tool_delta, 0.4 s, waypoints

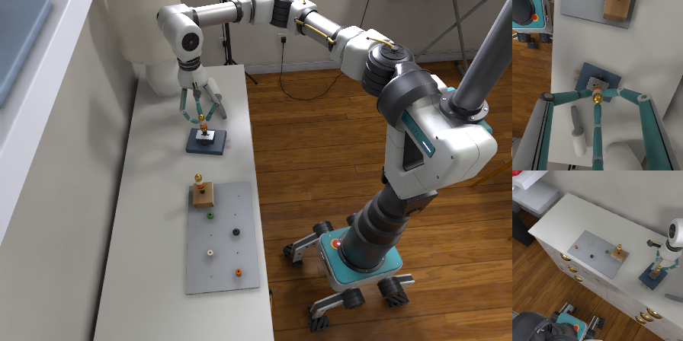R -185 751 718, 0 100 0, -97 0 24, 26, tips 0 -19 199, 17 10 199, -17 10 199. Camera 1689, -1 83 56, 100 1 0

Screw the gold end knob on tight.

R499500500500500432500t500500500i500500500m500500500
